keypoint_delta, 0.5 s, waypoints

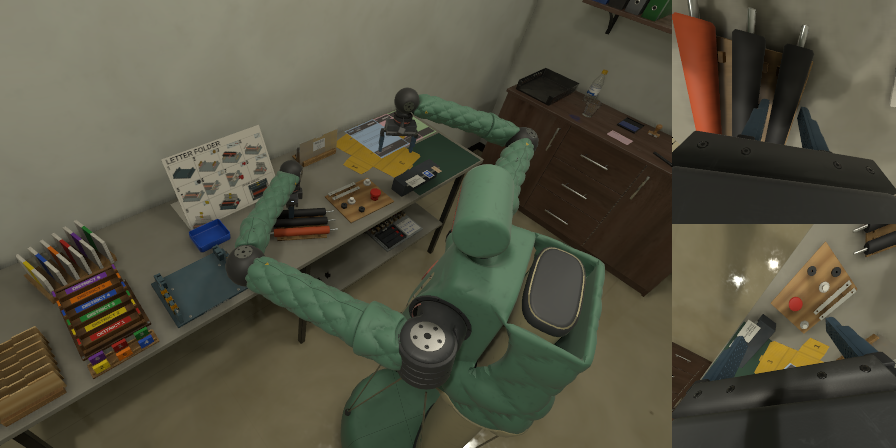R 320 944 1323, 0 100 0, -100 0 -7, 110. L -78 1213 1211, 0 100 0, -17 0 99, 41. Base. Camera 2052, 7 72 69, 100 -9 0

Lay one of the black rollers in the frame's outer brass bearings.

R500500500 L500507499507500461494500540 B500500500
